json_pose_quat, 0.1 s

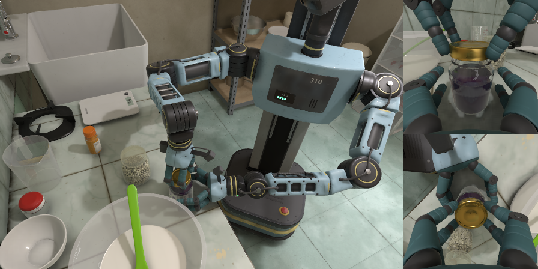R 509 -264 110, 0 0 -100, 100 9 0, 42, tips 19 -28 130, 19 30 131, -19 30 131, -19 -29 131. L 508 -261 46, 36 -93 -12, -93 -36 0, 93, tips 18 55 131, 19 -55 131, -19 -55 131, -19 55 131. Camera 931 -73 731, -68 -22 -70, -35 94 4
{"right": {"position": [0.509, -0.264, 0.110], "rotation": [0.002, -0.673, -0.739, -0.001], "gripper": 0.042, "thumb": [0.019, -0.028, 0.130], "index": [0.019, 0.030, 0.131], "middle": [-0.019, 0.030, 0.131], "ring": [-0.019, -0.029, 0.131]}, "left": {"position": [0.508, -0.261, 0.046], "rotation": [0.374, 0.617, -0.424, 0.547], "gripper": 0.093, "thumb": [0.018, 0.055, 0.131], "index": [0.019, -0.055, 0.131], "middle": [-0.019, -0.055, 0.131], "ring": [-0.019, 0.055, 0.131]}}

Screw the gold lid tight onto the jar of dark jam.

{"right": {"position": [0.509, -0.265, 0.111], "rotation": [-0.001, -0.673, -0.740, 0.000], "gripper": 0.027, "thumb": [0.019, -0.006, 0.123], "index": [0.021, -0.007, 0.115], "middle": [-0.017, -0.007, 0.115], "ring": [-0.017, 0.006, 0.117]}, "left": {"gripper": 0.086, "thumb": [0.018, 0.050, 0.131], "index": [0.019, -0.049, 0.131], "middle": [-0.019, -0.051, 0.131], "ring": [-0.019, 0.051, 0.131]}}
